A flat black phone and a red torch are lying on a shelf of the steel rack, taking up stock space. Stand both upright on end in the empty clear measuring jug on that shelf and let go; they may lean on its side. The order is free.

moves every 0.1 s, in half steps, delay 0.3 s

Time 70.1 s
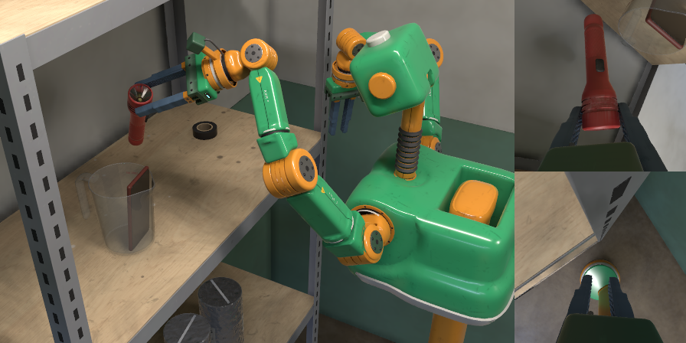C534 R545699591494599515593500536020e593656603 L443637515408538509509545411043e513653480

L491506479460506505500
L495508484471504502500
L500506493484502501500
hold
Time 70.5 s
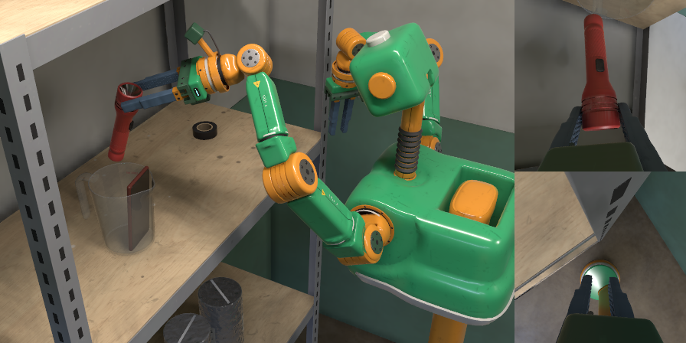C534 R545699591494599515593500536020e593656603 L439635510405530503499507400043e513654477

hold
hold
hold
hold
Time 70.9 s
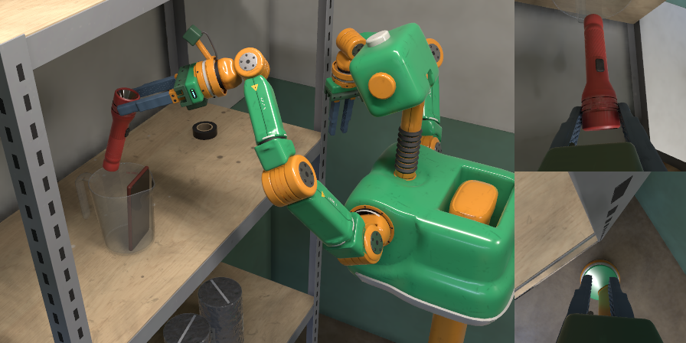C534 R545699591494599515593500536020e593656603 L439636509405531502498500400043e513654476

L504498499
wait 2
L499516498499502498500
L492534498498504494500
L489548498499508491500
L489558498499510491500
L488562496499510491500
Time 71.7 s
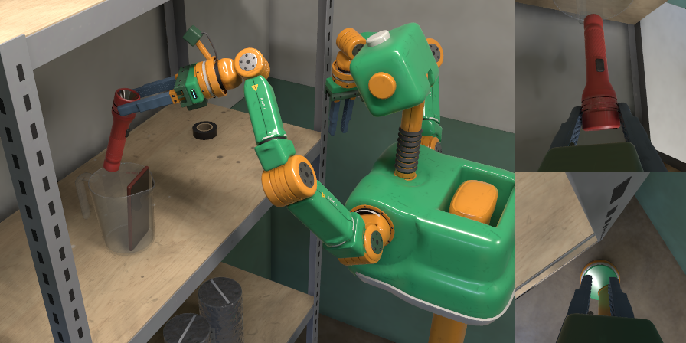C534 R545699591494599515593500536020e593656603 L439638510405531503497500400043e512655475

L486562497498510487500
L488562500497512485500
L488560503497512485500
L485562503497510485500e491518489
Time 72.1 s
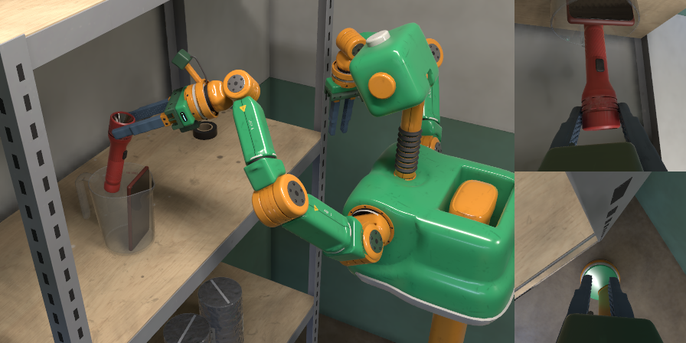C534 R545699591494599515593500536020e593656603 L435650509408537509491500400043e509661469

L485558503497510485500
L489550502497508485500
L492540503497506488500
L497522502498504494500
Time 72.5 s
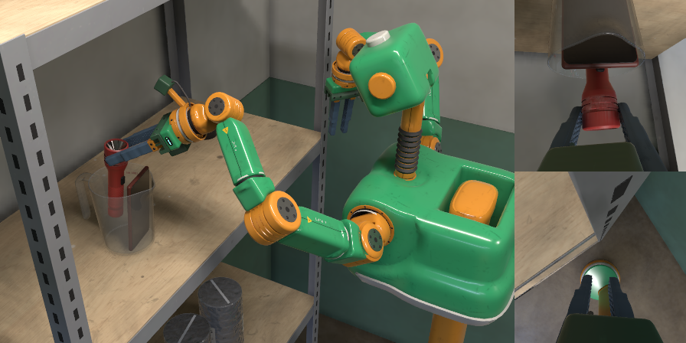C534 R545699591494599515593500536020e593656603 L431666510414549516481500402043e505667465

hold
hold
hold
hold
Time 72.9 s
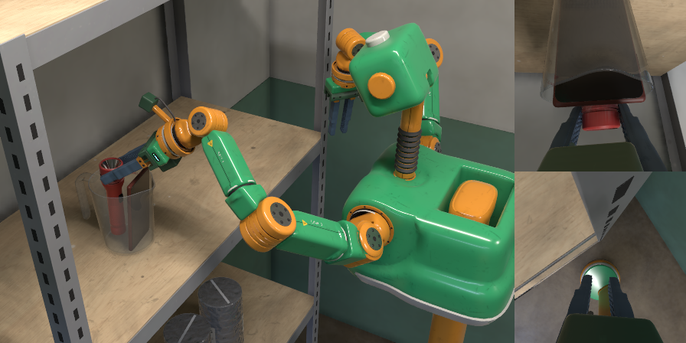C534 R544699591494599516593500536020e593656603 L428674510419556519477500403043e504668465

hold
L503500501
L503504501499500498500
L501508502498502497500
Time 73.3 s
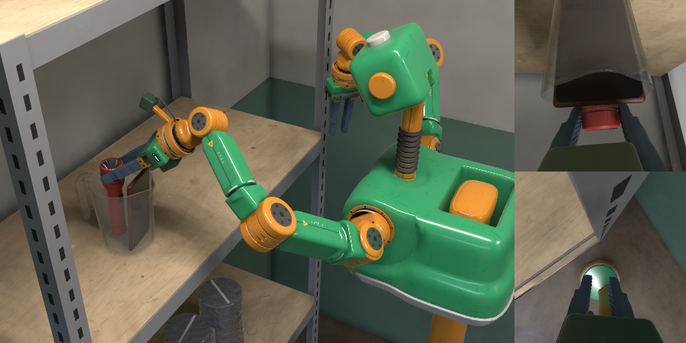C534 R545699591494599516593500536020e593656603 L429673510419556519477500403043e504668465

L501508502
L501506502499500498500
L501506502501500497500
L503506501501502497500
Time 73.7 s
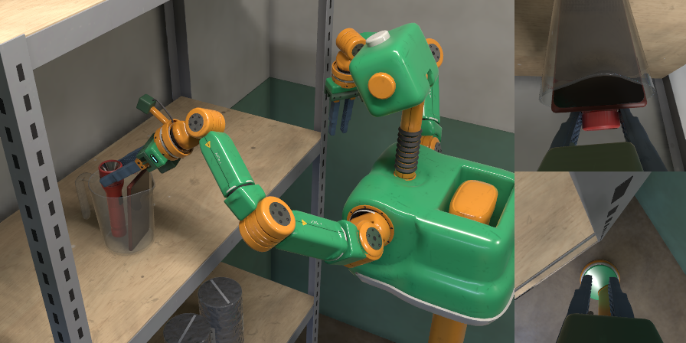C534 R545699591494599516593500536020e593656603 L428675510420557519476500403043e504669466

L504508499
L504498499
hold
hold
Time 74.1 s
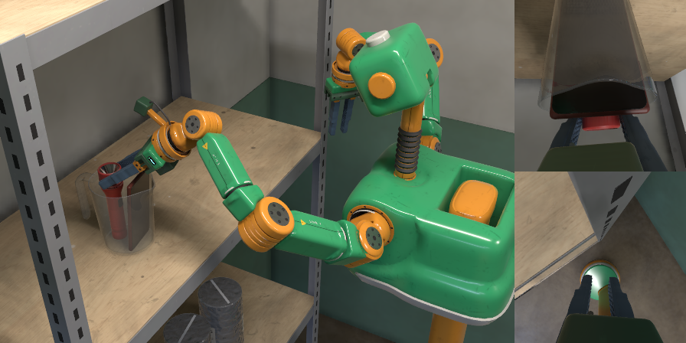C534 R545699591494599516593500536020e593656603 L427676510421558520476500403043e503669466

hold
hold
hold
L504500499500500500514
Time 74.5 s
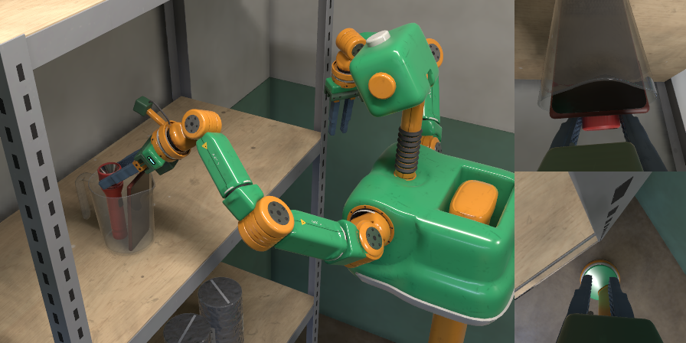C534 R544699591494599515593500536020e592656603 L427676510422559520476500403043e503669466

hold
hold
L503498501
hold
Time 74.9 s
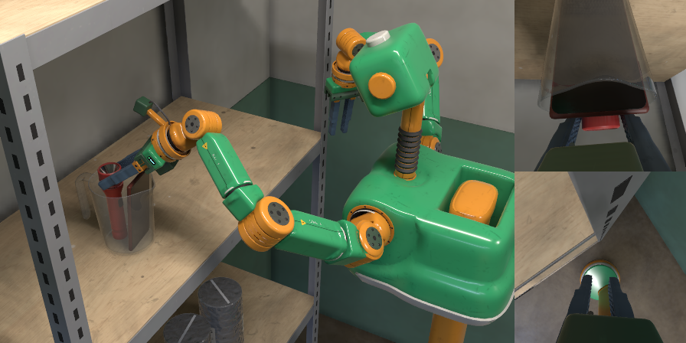C534 R545699591494599516593500536020e593656603 L428676510422559520476500403057e503669466

L512490497
L524478494
L538468489
L550464489
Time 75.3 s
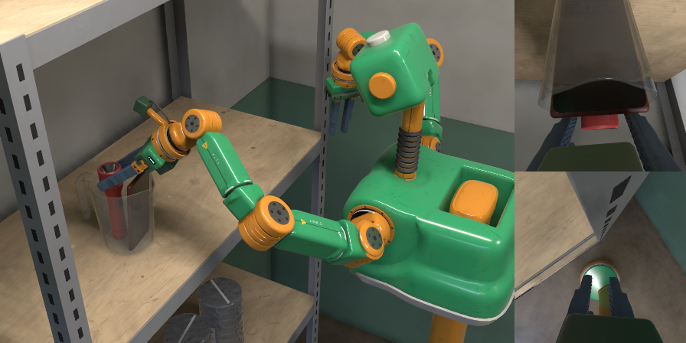C534 R545699591494599516593500536020e593656603 L428676510422559520476500403057e503669467

L562466486
L567468482
L575472480
L581474481
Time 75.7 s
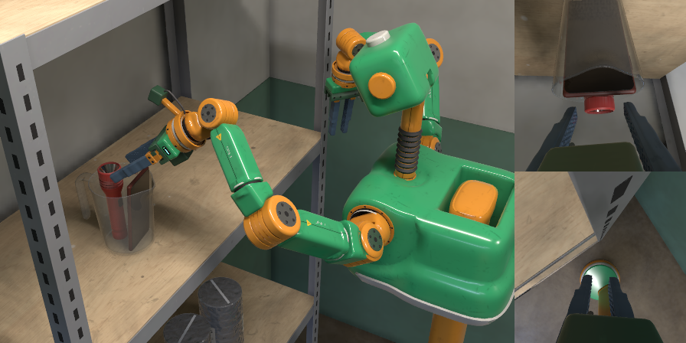C534 R545699591494599515593500536020e593656603 L438668508422559520475500403057e507666463

L575480480
L564486485499500498500e522490486
L541492490
hold
